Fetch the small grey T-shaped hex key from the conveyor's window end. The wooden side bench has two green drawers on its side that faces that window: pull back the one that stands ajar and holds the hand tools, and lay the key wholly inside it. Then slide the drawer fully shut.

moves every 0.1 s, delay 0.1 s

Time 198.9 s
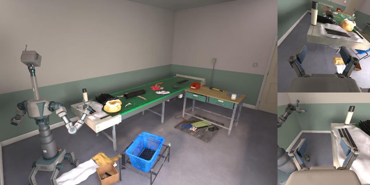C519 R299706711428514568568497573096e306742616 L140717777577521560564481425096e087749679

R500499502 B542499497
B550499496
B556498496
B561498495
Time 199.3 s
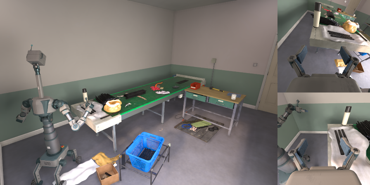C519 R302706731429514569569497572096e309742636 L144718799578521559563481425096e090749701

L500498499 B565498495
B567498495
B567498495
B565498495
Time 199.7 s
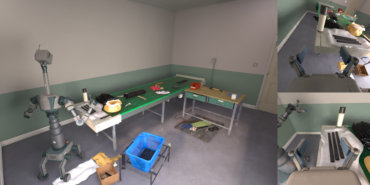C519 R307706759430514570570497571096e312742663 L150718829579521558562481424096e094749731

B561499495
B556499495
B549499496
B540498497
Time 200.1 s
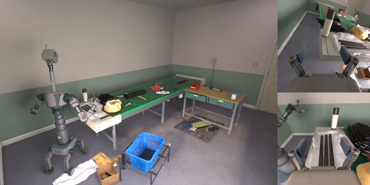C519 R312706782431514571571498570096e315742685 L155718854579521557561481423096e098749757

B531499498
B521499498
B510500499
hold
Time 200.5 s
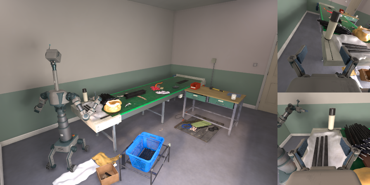C519 R314706791431514571571498570096e316742694 L157718864580522556560481422096e100749767

hold
hold
hold
hold
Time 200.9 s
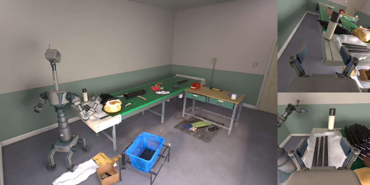C519 R313706790431514571572497570096e316742694 L157718863580521557560481422096e100749767

hold
R496503510499500499468
R493507524498501498500
R490512537496501497500
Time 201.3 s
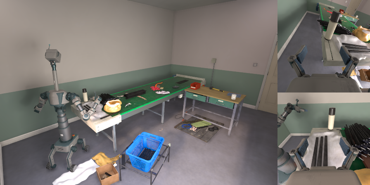C519 R312707796431516571572498570080e318742697 L157717863580521557560481423096e100749767

R488515545495502496500
R487516548495502496500
R487516548495502496500
R487516548495503496500
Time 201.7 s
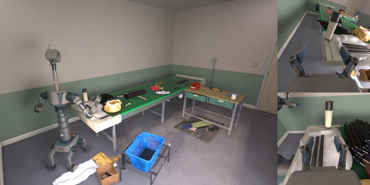C519 R306715816433525570572499569064e330737707 L157717863580521557560481423096e100749767

R486516549495503496500
R486516549495503496500
R486516549495503495500
R486516549495502495500
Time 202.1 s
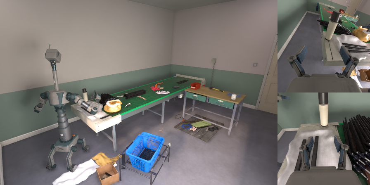C519 R301721835437533570574500567064e338731719 L157718863580521557560481423096e100749767

R487516549495502496500
R488516549495503496500
R487516549495503495500
R486516550495502495500
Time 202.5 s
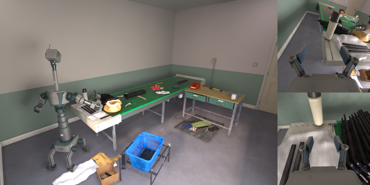C519 R295730860442543569576500565064e342727746 L157718863580521557560481423096e100749767

R485515549495502496500
R484516549495502496500
R484517548495502495500
R483519545495502495500
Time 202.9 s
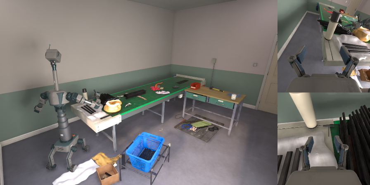C519 R289738881446552566577500563064e332730769 L157718863580521557560481423096e100749767

R482521541496503496500
R482523536497502497500
R482523530497502497500
R485519522497502497500
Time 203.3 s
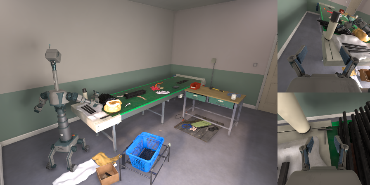C519 R281748898450558564579501562064e320731785 L157718863580521557560481423096e100749767

R489513514
R494507506
hold
hold
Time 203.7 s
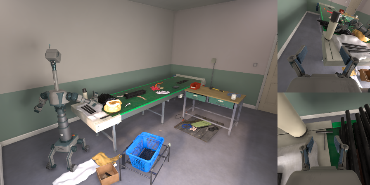C519 R278753902451560563579500561064e316731788 L157718863580521557560481423096e100749767

hold
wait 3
R501497498
hold
hold
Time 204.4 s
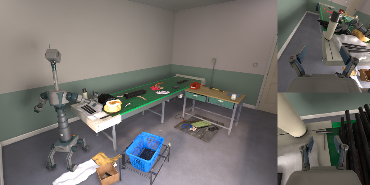C519 R278752901451560564580500561064e317731788 L157718863580521557560481422096e100749767

hold
R496505505500500500468
R491512512
R488516515
R489517515500501500500
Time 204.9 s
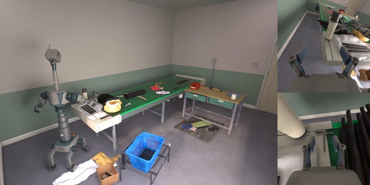C519 R276756905451560563579500561037e312731792 L157718863580521557560481423096e100749767

R493516510
R496513505
R499511501
R500510499
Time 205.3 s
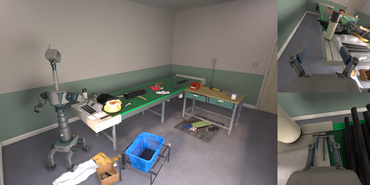C519 R273763909452560564580500560032e307732795 L157718863580521557560481423096e100749767

R500505499
hold
hold
R500499499500500500468
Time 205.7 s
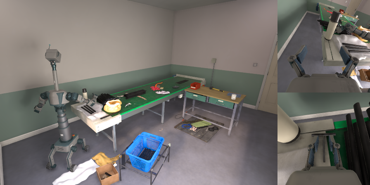C519 R273766909452560564580500560032e306733795 L157718863580521557560481422096e100749767

hold
R501499499
hold
hold
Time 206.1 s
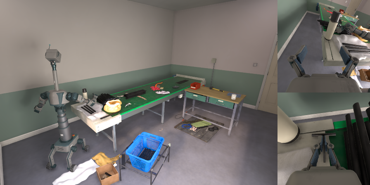C519 R273766910452560564580500560005e306733795 L157718863580521557560481423096e100749767

hold
R499497498
R500486498e499498502
R501472497e503495502
R503458494500501500500
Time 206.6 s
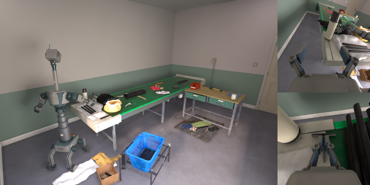C519 R273762910452560564580500560005e307732795 L157718863580521557560481423096e100749767

R504450489500502500500
R507448482501503500500
R510451476501505500500
R513455469501506501500
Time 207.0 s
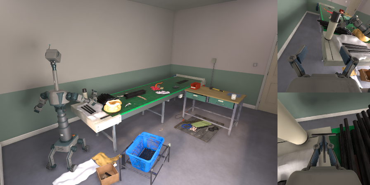C519 R275742904455560566582499557005e317728790 L157718863580521556560481422096e100749767

R514460464501507501500
R515462461500507501500
R515463461500507501500e521495478
R514465463501507501500
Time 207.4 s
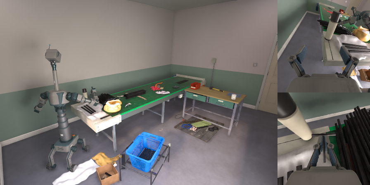C519 R280727891461559571588499548005e326726783 L157718863580521556560481422096e100749767

R513468466501507501500
R511474473500505500500
R508483482500503500500
R504491491
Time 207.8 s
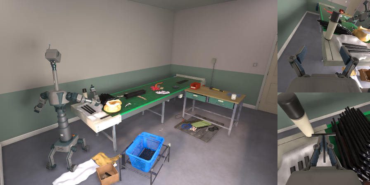C519 R286713876468558575592499539005e335722773 L157717863580521557560481422096e100749767

hold
R500498499
hold
hold
B499499497
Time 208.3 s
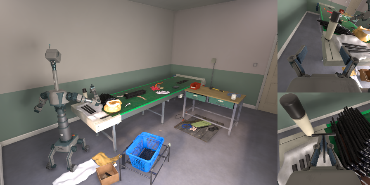C519 R286712875468558575592500539005e335722773 L157718863580521557560481422096e100749767

B496496491
B494493484
B491489477
B488487470
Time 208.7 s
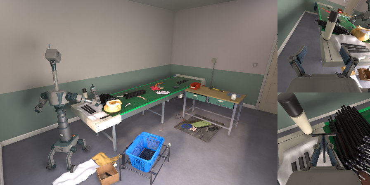C519 R294712868472558577594500534005e339722764 L164718863582521553556480420096e104749769

B486484464
B484482458
B481480453
B478478447
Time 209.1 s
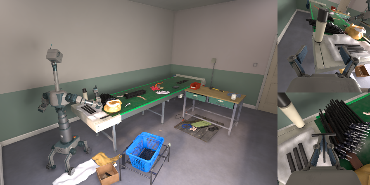C519 R317712849482558580597500523005e349722740 L188718859588521542546481413096e116749774

B476476441
B475474437
B473472432
B471470428
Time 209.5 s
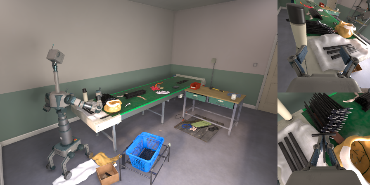C519 R346712813497558582600500504005e357722701 L221718849595521525529480406096e134749778

B469469426
B468468423
R499498498500501500500 B467467419
B466466417
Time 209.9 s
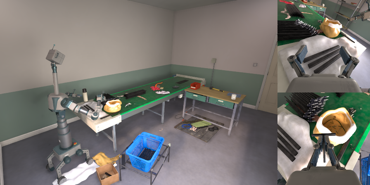C519 R372712763516558580598500480005e356722651 L259718826598521502506481402096e158749778

B466466416
B465466416
B465465415
B465465415
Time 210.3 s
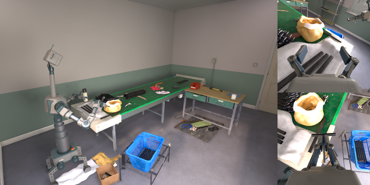C519 R387712703536558573590500455005e342722599 L293718793595521477481481404096e183749772

B466466417
B466466418
B467467420
B468468422
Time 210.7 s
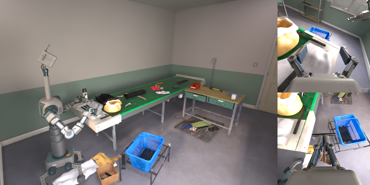C519 R385712642553558562576500435005e316722553 L317718753586521454458481411096e205749760

B470470426
B471471429
B473472433
B475474438
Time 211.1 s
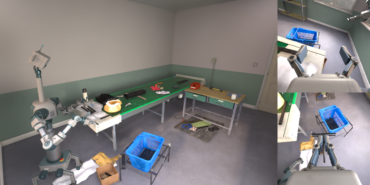C519 R372712592565558549560500420005e286722520 L329717714574521437440481423096e221749746

B477476442
B479478447
B481480452
B483482458
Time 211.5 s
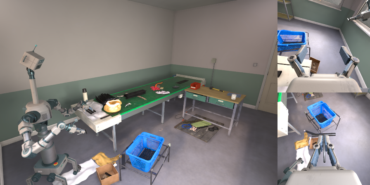C519 R355712556573558538546500411005e258722499 L332717684563521426428481433096e231749733

B486485465
B489488472
B491491478
B494493484
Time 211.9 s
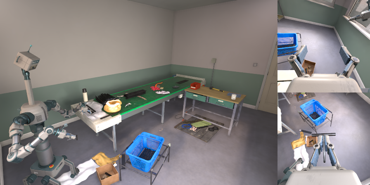C519 R343712538576558531538500407005e241722490 L332717667556521420422481440096e236749725

B497496491
hold
hold
hold
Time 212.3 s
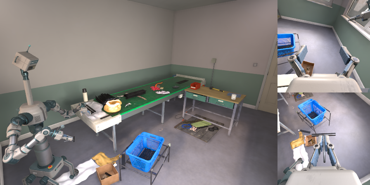C519 R341712535576558530536500407005e238722489 L332718665555521419421481441096e236749724

hold
hold
hold
hold
B502498501
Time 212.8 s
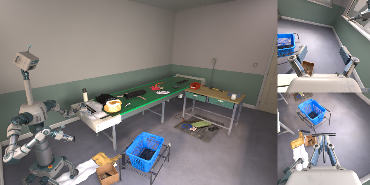C519 R341712535576558529536500407005e238722489 L332718665555521419421481441096e237749724

B504496502
B507494502
B510491503
B513489505
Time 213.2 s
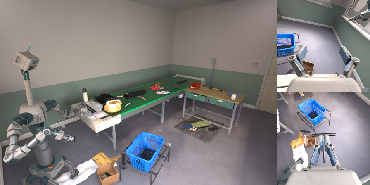C519 R343712534576558530537500407005e241722486 L334718664555521419422481441096e238749721

B515487506
B517484506
B519482507
B522480508
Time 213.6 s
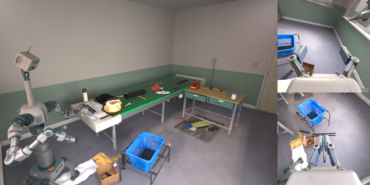C519 R350712529575558531538500408005e250722479 L339718659557521420423481440096e242749714

B525478509
B527476510
B529474511
B531472511
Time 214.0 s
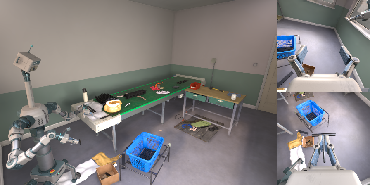C519 R362712522575558533541500409005e264722468 L347718651559521422424481437096e249749703

B534469512
B536468513
B538466514
B539465514
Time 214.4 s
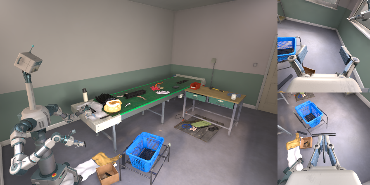C519 R378712513573558536544500410005e283722455 L358718641562521424427481435096e259749689

B541463515
B543461516
B545459517
B547458517
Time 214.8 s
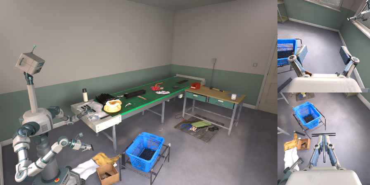C519 R398712502572558539548500412005e306722440 L372718630565521427430481431096e271749672

B549457518
B550456518
B551455518
B552454519
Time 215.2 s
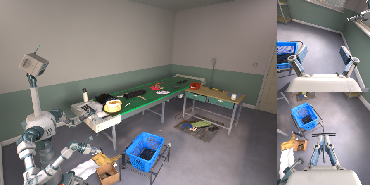C519 R423712491569558543553500415005e335722424 L390718617569521431434481428096e287749654

B553453520
B554452520
B555452520
B555451520
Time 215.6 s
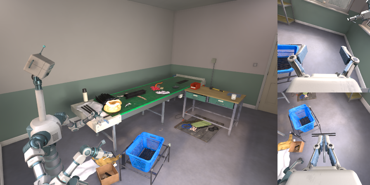C519 R450712481567558547558500419005e366722408 L409718604573521435438481424096e305749635

B556450520
B557449521
B557450521
B557449521
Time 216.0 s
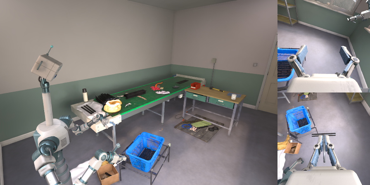C519 R479712472563558551563500422005e400722394 L431718592577521440443481420096e324749617

B557449520
B557450520
B557450521
B557450521
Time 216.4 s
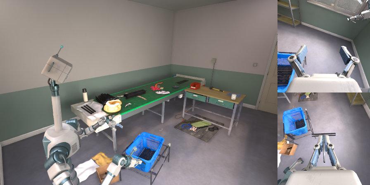C519 R509712464560558555568500426005e435722381 L454717581581521445448481417096e346749599

B556450521
B556451520
B556451520
B554452520
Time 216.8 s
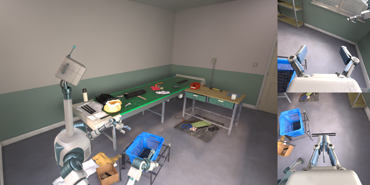C519 R539712458556558559572500431005e471722372 L476717572584521450454481414096e368749583

B553452520
B552453519
B551455518
B551456518
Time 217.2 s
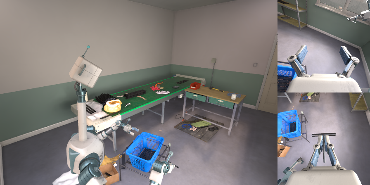C519 R568712455553558562576500435005e504722364 L499717564587521455459481411096e389749569

B549456518
B547457518
B546459517
B545460516
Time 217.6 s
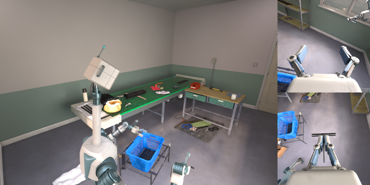C519 R594712453549558565580500440005e535722359 L519717559589521460464481409096e409749558

B543462515
B541464515
B539465515
B537466514
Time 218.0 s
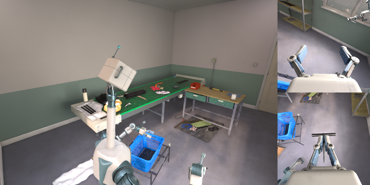C519 R618712453546558567582500443005e562722356 L537717555591521464468481407096e427749549

B535469513
B533471512
B531472511
B529474510
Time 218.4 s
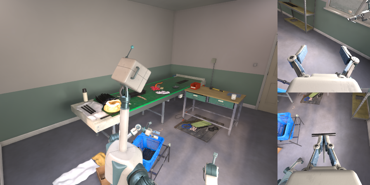C519 R634712453544558569584500446005e579722355 L551717553592521467471481406096e438749544

B526476510
B524478509
B521481508
B519483507
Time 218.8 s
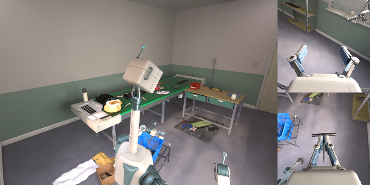C519 R651712454542558570586500449005e600722354 L564717551593521471474481405096e453749538

B516485506
B514487505
B512490504
B509492503
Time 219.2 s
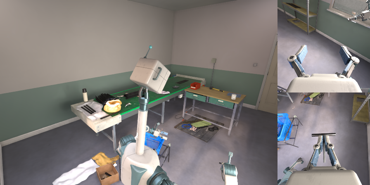C519 R659712455540558571587500451005e610722354 L570717550594521472476481405096e460749535

B506494502
B503497501
hold
B502500501
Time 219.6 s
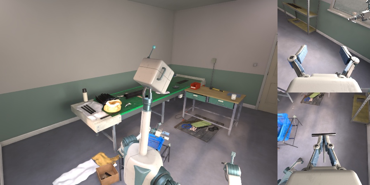C519 R662712455540558571587500451005e612722354 L573717550594521473477481405096e461749535

B506500501
B510500501
B513500501
B516500502
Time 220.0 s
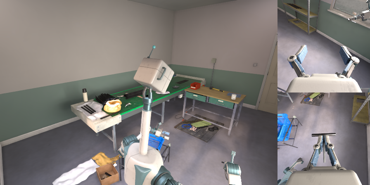C519 R664712457540558571587500451005e616722357 L575718552594521473477481405096e464749536

B520500503
B523500503
B526500503
B530500503
